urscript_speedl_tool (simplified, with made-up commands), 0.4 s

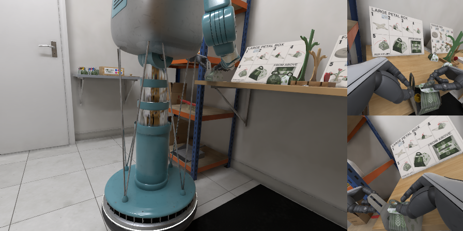R 250 -65 1026, -44 28 85, 89 0 45, 2, tips 16 34 124, 16 60 125, 6 44 75. L 202 -76 1109, 35 62 -71, -90 0 -44, 2, tips 15 -34 124, 16 -60 126, 7 -43 74. Base. Camera 785, 1 21 98, 100 -5 0

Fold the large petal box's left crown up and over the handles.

right: speedl(in_tool([0.000, 0.000, 0.000, 0.00, 0.00, 0.00]), a=5)
right: rq_move(244)
right: set_thumb([-0.003, 0.001, 0.001])
right: set_index([0.000, 0.000, 0.000])
right: set_middle([0.000, 0.000, 0.000])
left: speedl(in_tool([0.062, 0.000, 0.047, 0.00, 0.00, 0.00]), a=5)
left: rq_move(247)
left: set_thumb([0.000, 0.000, 0.000])
left: set_index([0.000, 0.000, 0.000])
left: set_middle([0.000, 0.000, 0.000])
set_base([0.000, 0.000, 0.000])
